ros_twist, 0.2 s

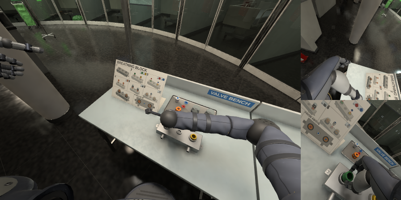R 487 -51 92, 0 0 -100, 95 -30 0, 15, tips 15 25 124, 15 66 125, 7 45 63, -10 43 56, -22 41 51. L 393 410 509, 71 -27 -65, 6 -90 43, 96, tips 15 12 123, 21 -106 124, 4 -106 125, -13 -107 122, -28 -104 102. Base. Camera 129 10 660, 68 8 -73, 12 -99 0

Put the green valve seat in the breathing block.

right_twist: {linear: {x: 0.003, y: 0.003, z: -0.020}, angular: {x: 0.00, y: 0.00, z: 0.00}}
right_gripper: {position: 0.000}
right_thumb: {thumb_x: 0.000, thumb_y: 0.000, thumb_z: 0.000}
right_index: {index_x: 0.000, index_y: 0.000, index_z: 0.000}
right_middle: {middle_x: 0.000, middle_y: 0.000, middle_z: 0.000}
right_ring: {ring_x: 0.000, ring_y: 0.000, ring_z: 0.000}
right_little: {little_x: 0.000, little_y: 0.000, little_z: 0.000}
left_twist: {linear: {x: 0.000, y: 0.000, z: 0.000}, angular: {x: 0.00, y: 0.00, z: 0.00}}
left_gripper: {position: 0.096}
left_thumb: {thumb_x: 0.000, thumb_y: 0.000, thumb_z: 0.000}
left_index: {index_x: 0.000, index_y: 0.000, index_z: 0.000}
left_middle: {middle_x: 0.000, middle_y: 0.000, middle_z: 0.000}
left_ring: {ring_x: 0.000, ring_y: 0.000, ring_z: 0.000}
left_little: {little_x: 0.000, little_y: 0.000, little_z: 0.000}
cmd_vel: {linear: {x: 0.000, y: 0.000}, angular: {z: 0.00}}
